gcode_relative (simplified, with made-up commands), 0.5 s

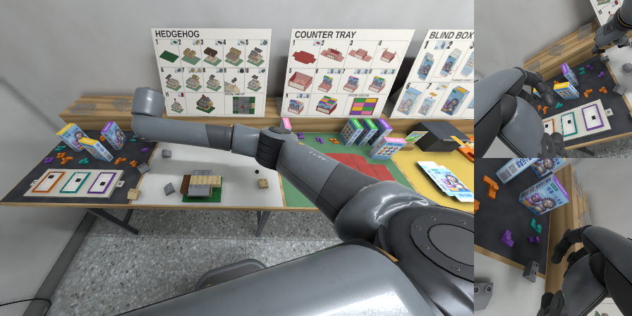R 665 167 85, 34 -21 -92, 62 78 5, 25, tips 18 17 108, 27 75 109, 6 44 75, -13 40 67. L 399 386 304, 1 -1 -100, -100 -2 -1, 22, tips 18 -20 107, 26 -73 109, 6 -44 75, -13 -40 67. Head -14 51. Camera 124 -19 498, 61 -15 -77, -24 -97 0

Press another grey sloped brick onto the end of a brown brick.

T1 G91 G1 X44.0 Y15.6 Z-33.6 A-1.0 B-4.4 C-2.2 S25.4
T2 G91 G1 X0.0 Y0.0 Z0.0 A0.0 B0.0 C0.0 S22.4
